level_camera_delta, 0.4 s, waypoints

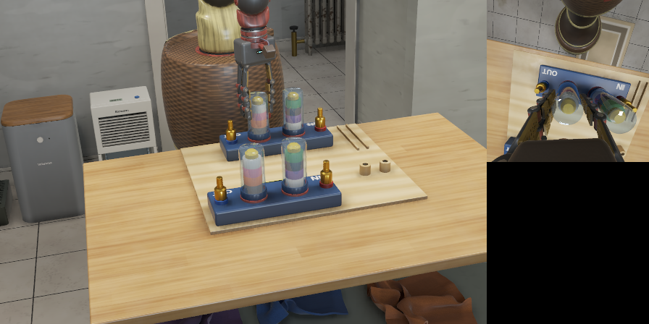R 0 640 1633, 0 100 0, 89 0 45, 53. Base. Camera 769, -2 44 90, 100 6 0

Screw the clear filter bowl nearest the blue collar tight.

R500501499500500501515 B500500500
